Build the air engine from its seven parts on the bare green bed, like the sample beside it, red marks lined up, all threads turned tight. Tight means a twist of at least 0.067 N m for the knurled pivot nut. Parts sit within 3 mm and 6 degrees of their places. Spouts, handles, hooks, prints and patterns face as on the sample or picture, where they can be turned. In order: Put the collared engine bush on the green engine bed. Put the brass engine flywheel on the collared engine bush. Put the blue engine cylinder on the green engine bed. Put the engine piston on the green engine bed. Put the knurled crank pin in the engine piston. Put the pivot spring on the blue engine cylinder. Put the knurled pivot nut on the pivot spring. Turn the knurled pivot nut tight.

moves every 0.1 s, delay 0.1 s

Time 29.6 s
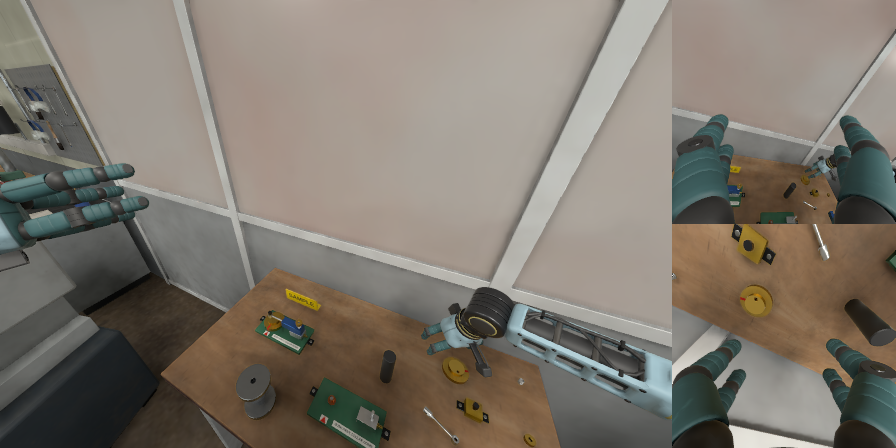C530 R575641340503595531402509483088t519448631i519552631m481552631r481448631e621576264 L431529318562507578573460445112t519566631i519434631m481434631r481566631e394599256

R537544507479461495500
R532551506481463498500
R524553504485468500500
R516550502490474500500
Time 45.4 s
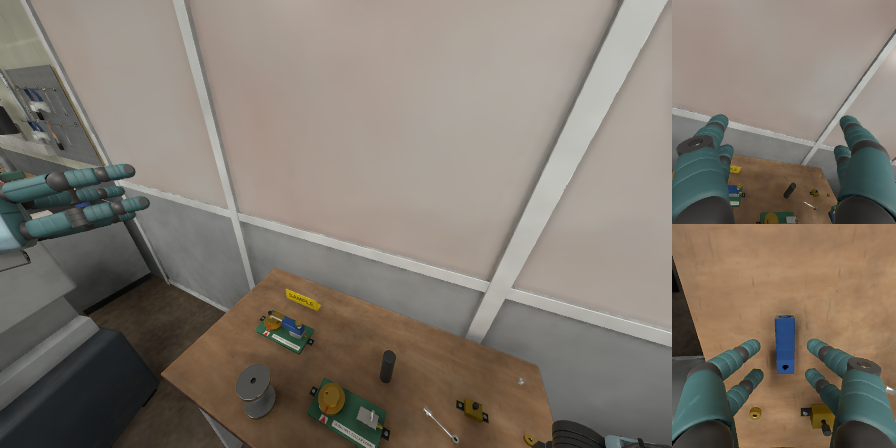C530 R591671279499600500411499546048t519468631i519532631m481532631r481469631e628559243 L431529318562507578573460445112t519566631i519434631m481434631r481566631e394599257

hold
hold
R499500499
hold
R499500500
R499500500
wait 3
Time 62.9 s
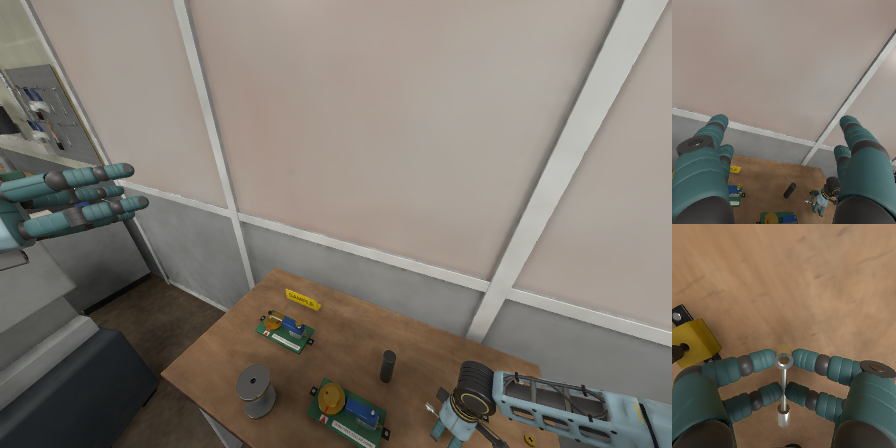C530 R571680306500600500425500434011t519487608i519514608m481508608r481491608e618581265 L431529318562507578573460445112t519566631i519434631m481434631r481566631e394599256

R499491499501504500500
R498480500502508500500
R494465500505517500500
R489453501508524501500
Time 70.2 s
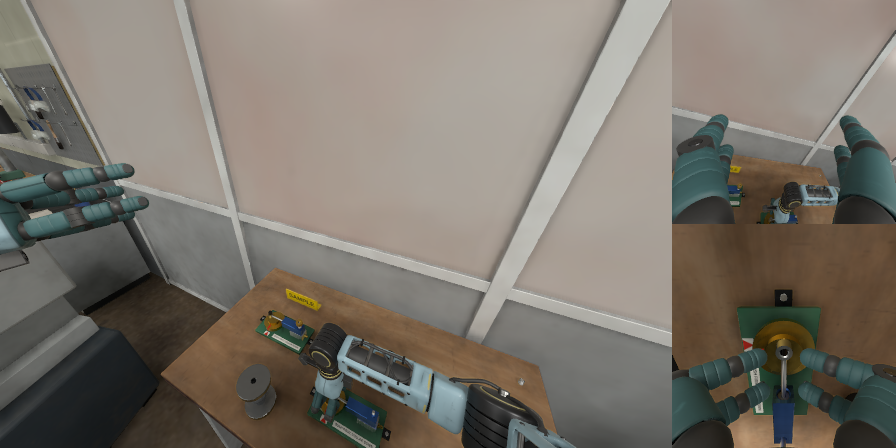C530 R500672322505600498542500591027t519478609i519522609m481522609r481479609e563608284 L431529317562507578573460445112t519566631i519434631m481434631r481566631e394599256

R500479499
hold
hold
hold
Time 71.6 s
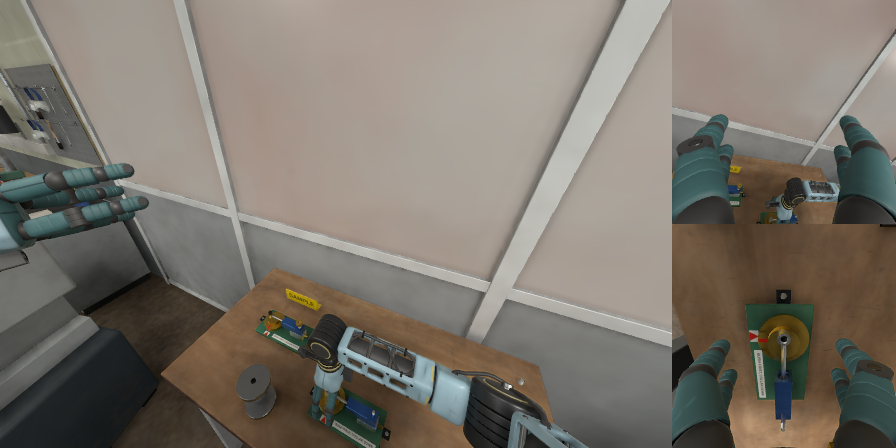C530 R500666322505600498542500591110t519436632i519562631m481562632r481438632e564606286 L431529317562507578573460445112t519566631i519434631m481434631r481566631e394599256

Rt500499500m500501500
R502494500t500512500i500487500m500488500r500512500
R503485500501499501500
R509472503504496503500t500511500i500488500m500489500r500511500
R518459506509493506500t500511500i500489500m500489500r500511500
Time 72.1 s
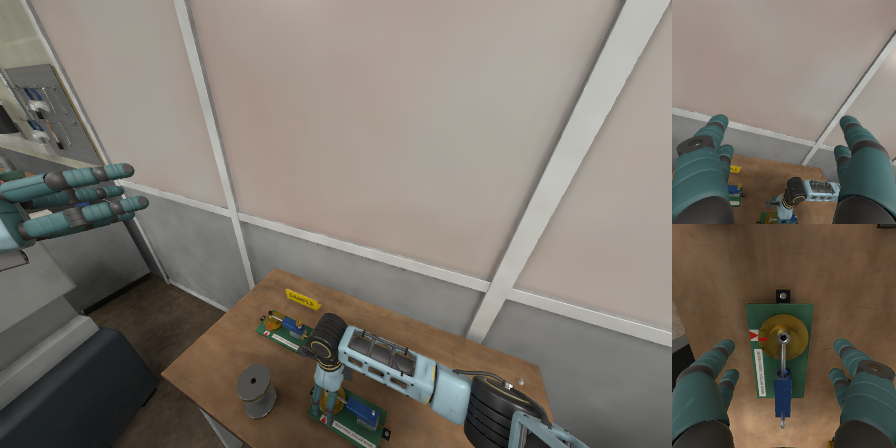C530 R500664322505600498542500591097t519443632i519557631m481558632r481442631e565606286 L431529317562507578573460445112t519566631i519434631m481434631r481566631e394599256

R531453511515490509500t500511500i500488500m500489500r500511500
R544455513522488510500t500510500i500488500m500489500r500511500
R556461514526486509500t500510500i500489500m500489500r500511500
R563468513528485506500t500511500i500488500m500489500r500511500e580477471
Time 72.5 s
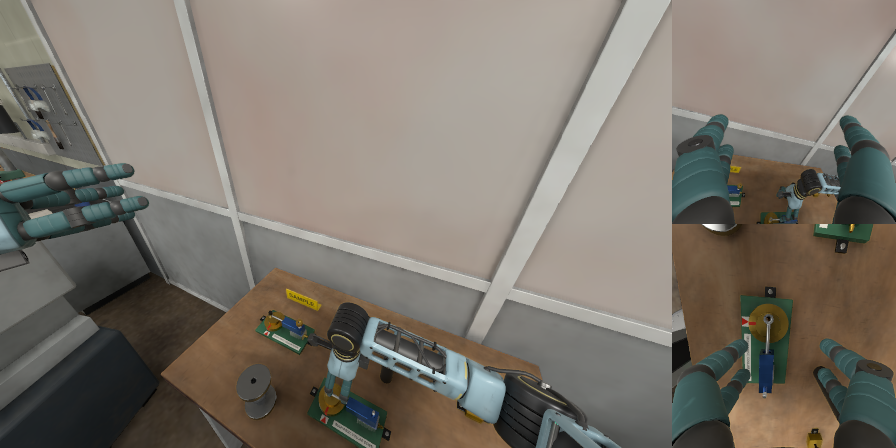C530 R508651325496599513534489594071t519456631i519544631m481545631r481455631e579604285 L431529317562507578573460445112t519566631i519434631m481434631r481566631e394599256

R567475511526484501500t500511500i500488500m500489500r500511500e576471466
R569481508521484495500t500510500i500490500m500488500r500512500e566466466
R570487505515484489500t500505500i500495500m500495500r500505500
R571492502509484485500t500504500i500496500m500494500r500506500
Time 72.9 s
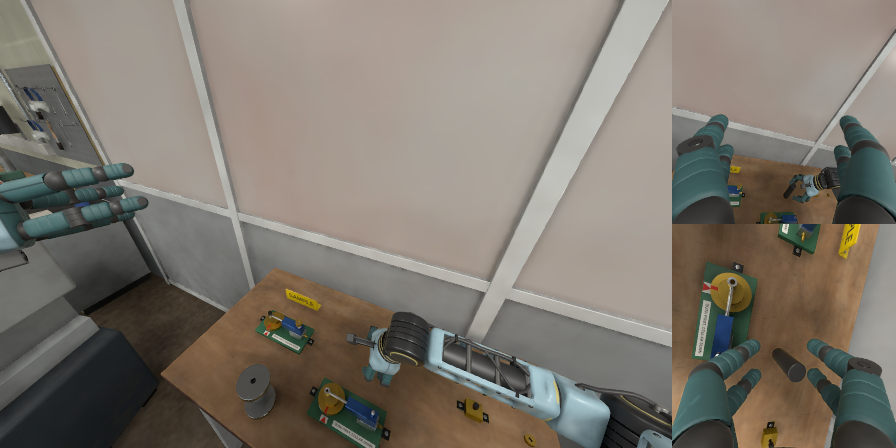C530 R525642330488592537521466592048t519468632i519532631m481534632r481466631e603596275 L431529317562507578573460445112t519566631i519434631m481434631r481566631e394599256

R572496499505485483500t500504499i500494499m500494499r500505499
R572500496501485481500t500502499i500499499m500498499r500501499
R571504493496486481500m500499500r500501500
R570508489490486481500t500499500i500501500
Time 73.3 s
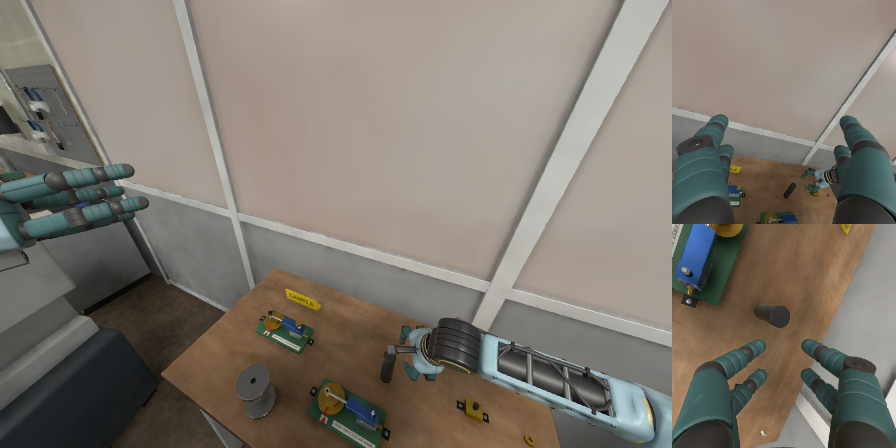C530 R551640331496589545495454589035t519474631i519526631m481526631r481473631e618584265 L431529318562507578573460445112t519566631i519434631m481434631r481566631e394599256

R568512486483486484500
R567518483477486486500
R563525481474487490500
R558533479474487494500
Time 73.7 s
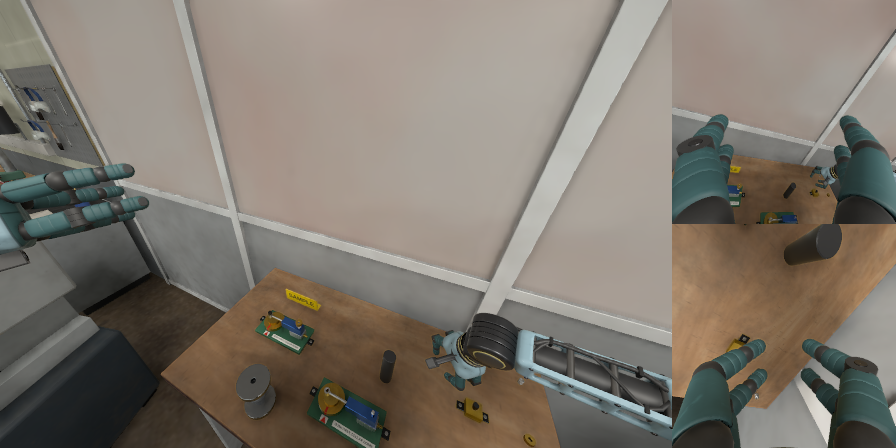C530 R574644328507595532473471592037t519473631i519527631m481527631r481473631e624575258 L431529318562507578573460445112t519566631i519434631m481434631r481566631e394599256

R549540480478488497500
R537546482484490499500
R524544487490493500500
R513536491495496500500
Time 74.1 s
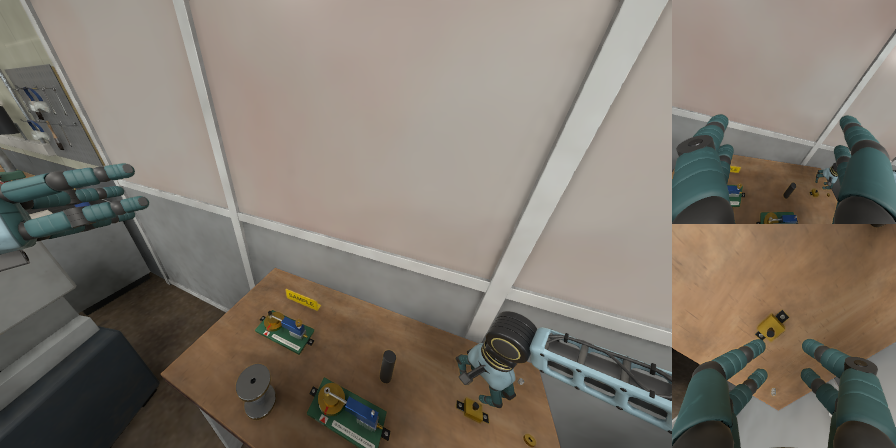C530 R591656321509599508459497591037t519473631i519527631m481527631r481473631e624574256 L431529318562507578573460445112t519566631i519434631m481434631r481566631e394599256

R506524495
hold
hold
hold
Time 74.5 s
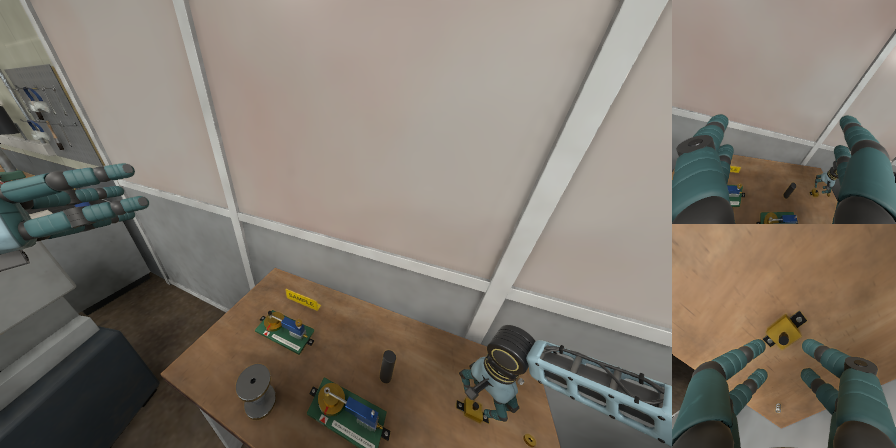C530 R594666319509600503456501590037t519473631i519527631m481527631r481473631e623577257 L431529318562507578573460445112t519566631i519434631m481434631r481566631e394599256

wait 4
R499499500
hold
hold
hold
R503508500t500505500i500496500m500494500r500505500
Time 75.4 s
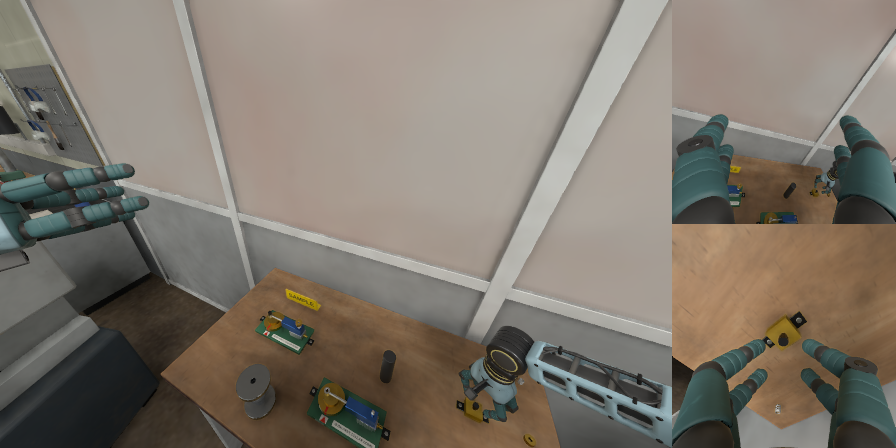C530 R594666319509600504456501590037t519473631i519527631m481527631r481473631e623578257 L431529318562507578573460445112t519566631i519434631m481434631r481566631e394599256

R507516502
R507521502t500505500i500496500m500494499r500506499
R506520501t500504500i500496500m500494499r500506499
R503514500501500499500t500504500i500496500m500495500r500505500
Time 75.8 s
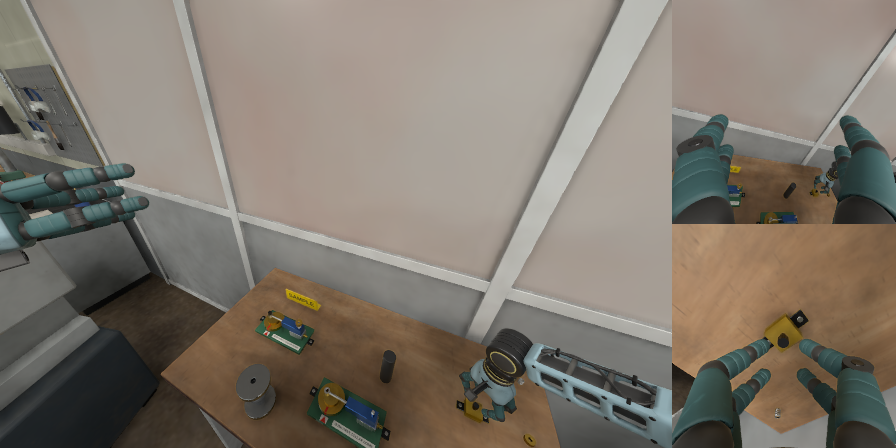C530 R595670320509600503456501590029t519478631i519523631m481522631r481478631e622579258 L431529318562507578573460445112t519566631i519434631m481434631r481566631e394599256

Rt500504500i500496500m500496500r500504500
R500502499t500504500i500496500m500496500r500504500
Rt500504500i500496500m500495500r500504500
Rt500504500i500496500r500504500
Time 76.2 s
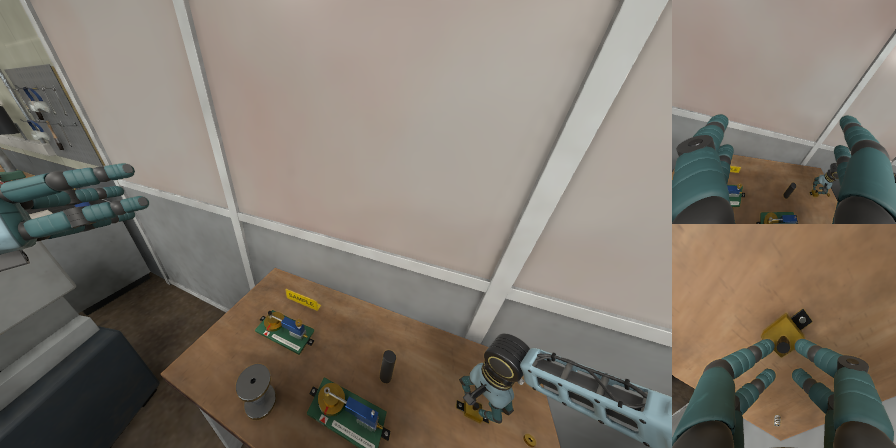C530 R596674320510599504456501590019t519483631i519519631m481516631r481483631e621581258 L431529318562507578573460445112t519566631i519434631m481434631r481566631e394599256

Rt500504500i500496500m500496500r500504500
Rt500504500i500496500m500495500r500504500
Rt500500501i500496500r500504500
Rt500499500i500501500m500495500r500504500
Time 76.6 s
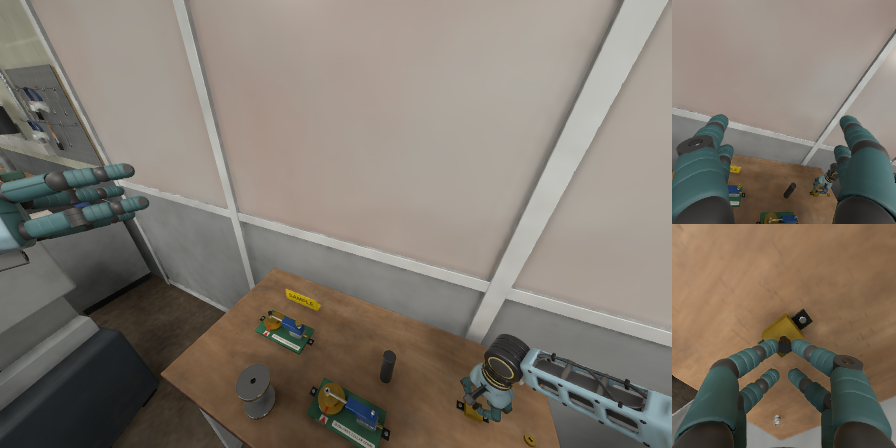C530 R596674320510599504456500590012t519487631i519515631m481512631r481487631e621581258 L431529318562507578573460445112t519566631i519434631m481434631r481566631e394599256

Rm500495500r500504500
Rm500495500r500504500
Rm500497500r500504500
Rt500502499i500497499m500498499r500502499
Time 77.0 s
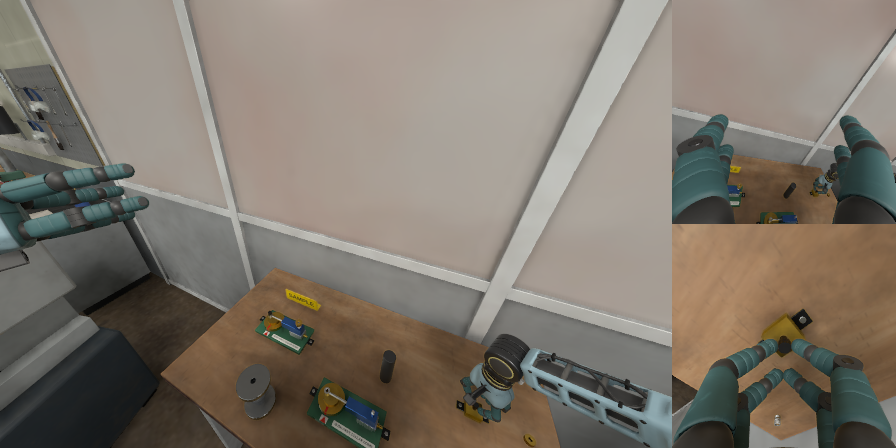C530 R596674320510599504456500590013t519486631i519516631m481506631r481492631e621581258 L431529318562507578573460445112t519566631i519434631m481434631r481566631e394599256

Rt500506498i500491497m500492496r500507496
Rt500505500i500495500m500498500r500504500
Rt500502499i500497499m500495498r500504498
Rt500505498i500492497m500490496r500510496
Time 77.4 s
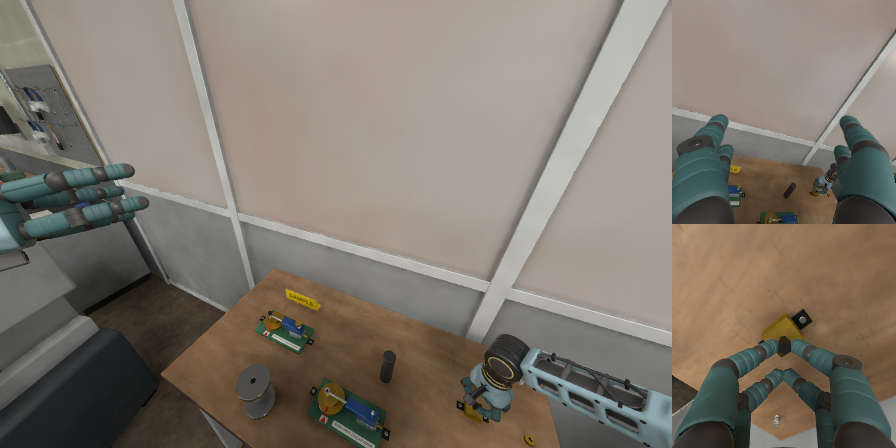C530 R596674320510599504456500590010t519488631i519514631m481506631r481493631e621581258 L431529318562507578573460445112t519566631i519434631m481434631r481566631e394599256

Rt500508496i500486494m500484492r500515493
Rr500514493
Rt500509496i500486494r500515493
Rm500485492
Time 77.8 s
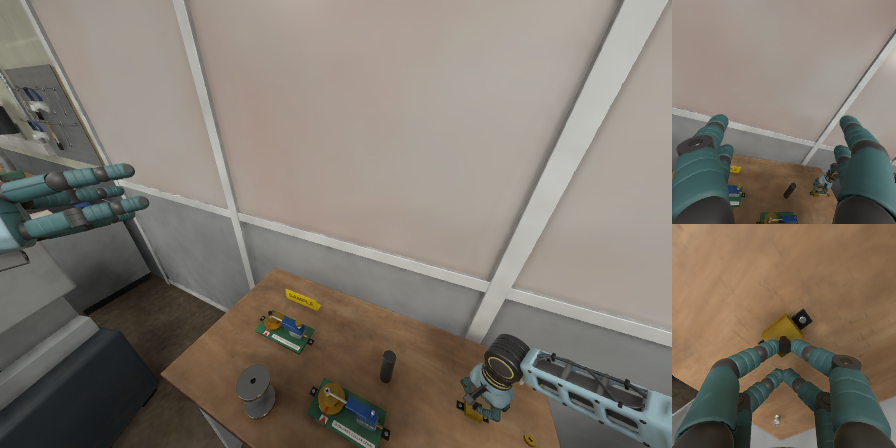C530 R596674320510599504456500590009t519489630i519514631m481505631r481494631e621581258 L431529318562507578573460445112t519566631i519434631m481434631r481566631e394599256

Rt500508497
hold
hold
R500492499
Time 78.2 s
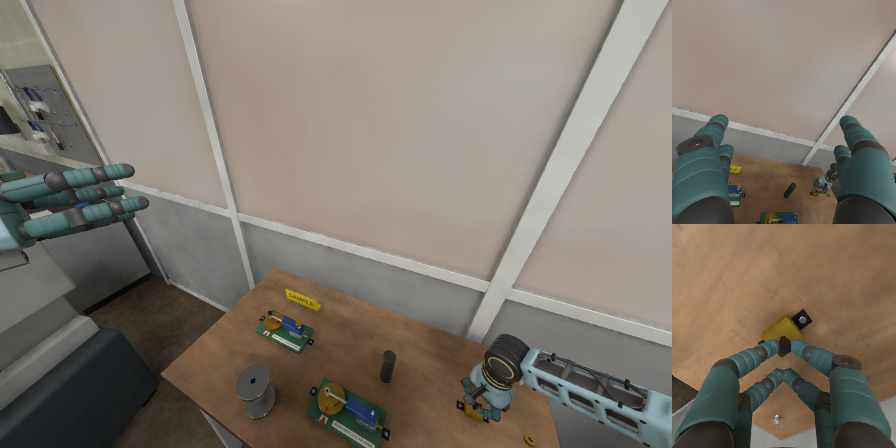C530 R596674320510599504456500590009t519489630i519514631m481505631r481494631e621581258 L431529318562507578573460445112t519566631i519434631m481434631r481566631e394599256

R500485499
R500480499
R500480499
R500486499
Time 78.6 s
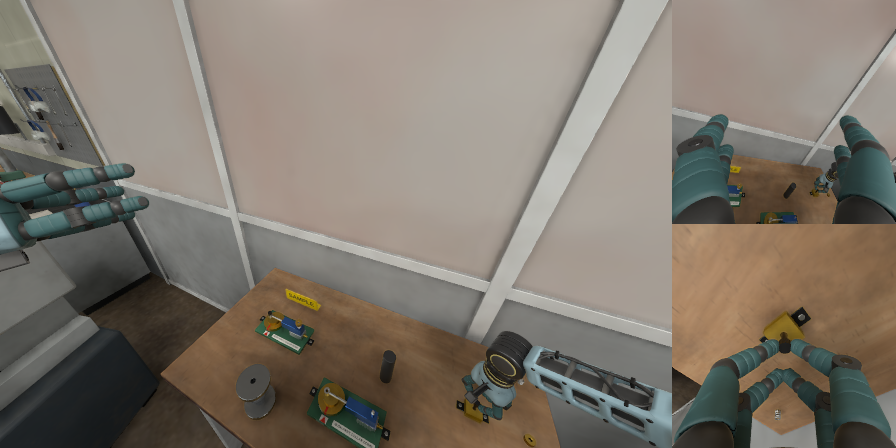C530 R596670320510599504456500590009t519489630i519514631m481505631r481494631e622579258 L431529318562507578573460445112t519566631i519434631m481434631r481566631e394599256

R500492500
hold
hold
hold
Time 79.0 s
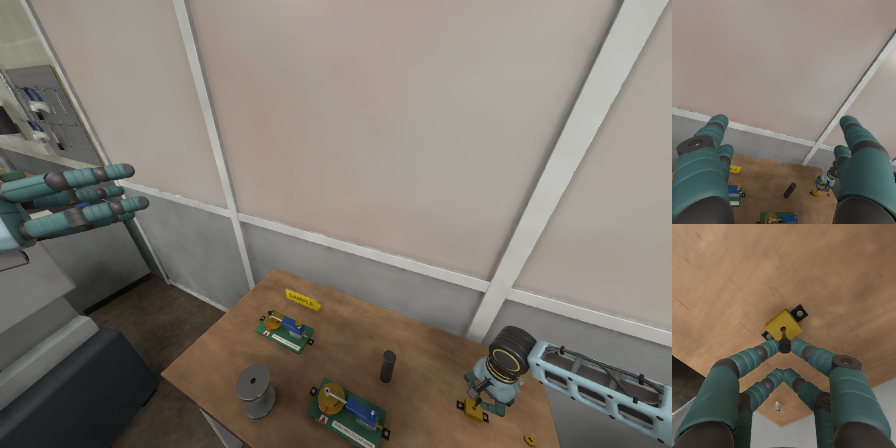C530 R596667320510599504456500590009t519489630i519514631m481505631r481494631e623578257 L431529318562507578573460445112t519566631i519434631m481434631r481566631e394599256

R496489497500499500500
R491479495502497500500
R478469491505495500500
R464465486509492500500
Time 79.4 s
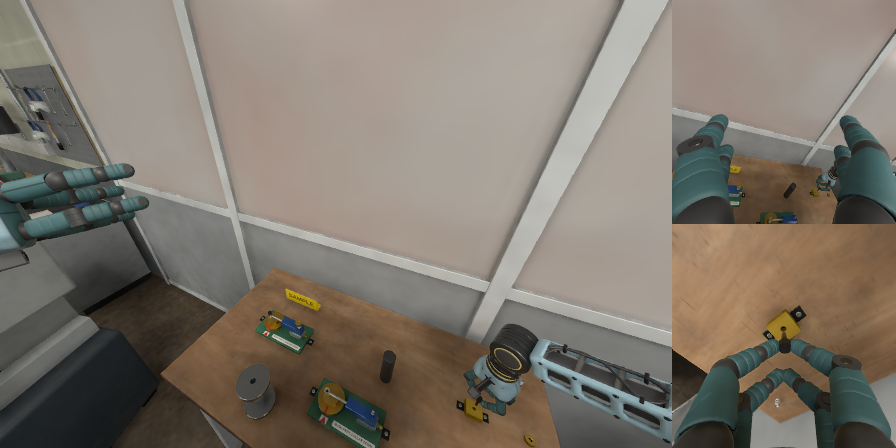C530 R594663319510599505455499589009t519489630i519514631m481505631r481494631e623576256 L431529318562507578573460445112t519566631i519434631m481434631r481566631e394599256

R450467483512490500500
R441472482514488501500
R435479485515487503500
R433484487514486504500e495511509
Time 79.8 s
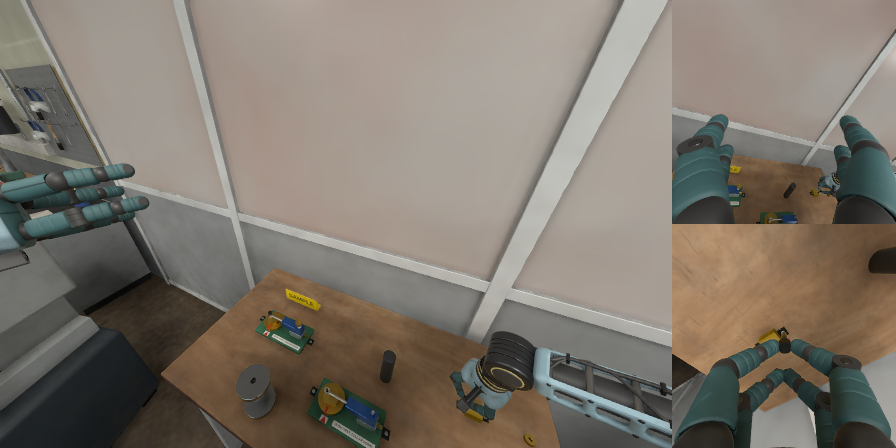C530 R581654315509598517446490584009t519489630i519514631m481505631r481494631e625572254 L431529318562507578573460445112t519566631i519434631m481434631r481566631e394599256

R431489491510485505500
R430491494506484505500
R430494498503484505500
R431496502501484504500
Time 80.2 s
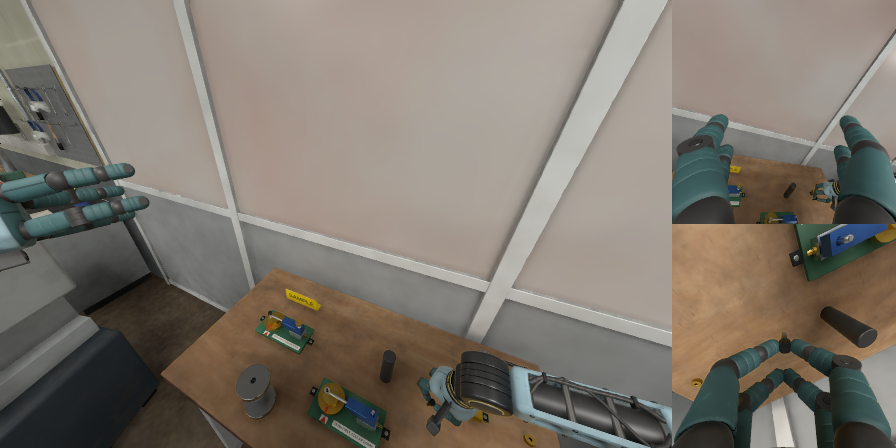C530 R556649312499595531433477570009t519489630i519513631m481505631r481494631e623578258 L431529318562507578573460445112t519566631i519434631m481434631r481566631e394599257

R431498505499484503500
R431499508497485501500
R431501512494486498500e444531548
R431503516491486494500
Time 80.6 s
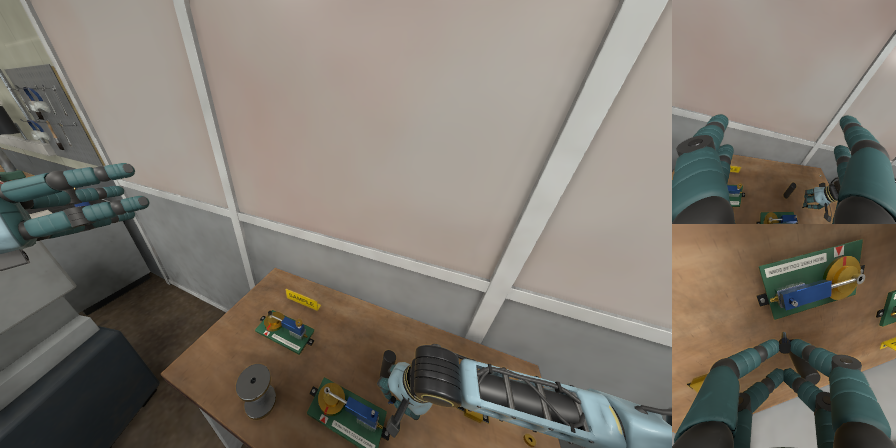C530 R534649314492596528422476558009t519489630i519513631m481505631r481494631e612590269 L431529318562507578574460446112t519566631i519434631m481434631r481566631e394599256

R431505519488487491500
R432508521487488489500
R435511523489490490500
R441516524492491491500
